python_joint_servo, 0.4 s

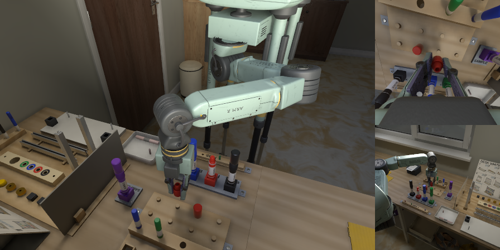R joints -62 104 87 96 76 91 122, 736 116 843, 1 0 -100, 40 -92 0, 23. Torso joints 562. Base. Camera 1020 357 1355, -64 -46 -62, -57 82 -2
arm.servo_j([-1.089, 1.812, 1.512, 1.683, 1.326, 1.594, 2.123])
arm.gripper.move(0.023)
torso.move(0.562)
base.move(0.000, 0.000, 0.000)

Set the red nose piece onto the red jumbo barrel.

arm.servo_j([-1.126, 1.927, 1.520, 1.680, 1.212, 1.577, 1.261])
arm.gripper.move(0.000)
